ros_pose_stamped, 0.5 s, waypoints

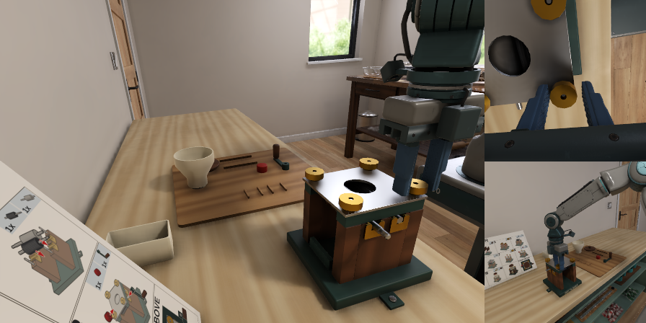R 504 132 158, 0 0 -100, -100 7 0, 37. Base. Camera 824 374 342, -25 -89 -39, -95 30 -6
pose: {position: {x: 0.5036, y: 0.1316, z: 0.1585}, orientation: {x: 0.682, y: -0.731, z: 0.002, w: 0.001}}
gripper: {position: 0.0371}
base: {forward: 0.0000, left: 0.0000, turn_left: 0.000}

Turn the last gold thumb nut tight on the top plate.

pose: {position: {x: 0.5052, y: 0.1318, z: 0.1582}, orientation: {x: 0.969, y: -0.246, z: 0.002, w: 0.001}}
